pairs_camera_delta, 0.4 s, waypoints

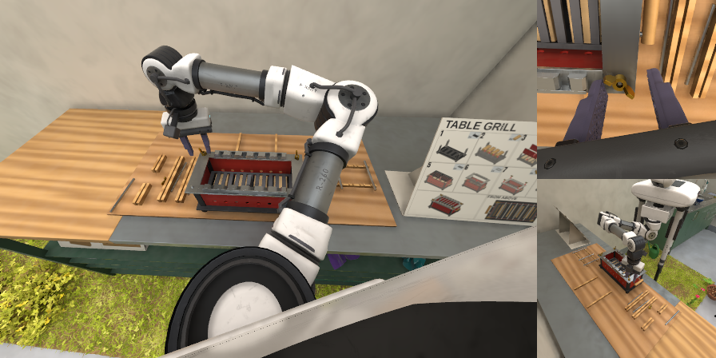R -208 -88 540, -1 60 80, -98 17 -14, 40. Base. Head -16 53. Camera 535, 0 -60 -80

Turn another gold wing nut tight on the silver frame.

position x=-23 y=+20 z=-16 rotation rx=-0.1 ry=-7.0 rz=-10.0 grip=+1 | base forward=+0 left=+0 turn_left=+0.0 | head pan=+0.1 tilt=-0.1
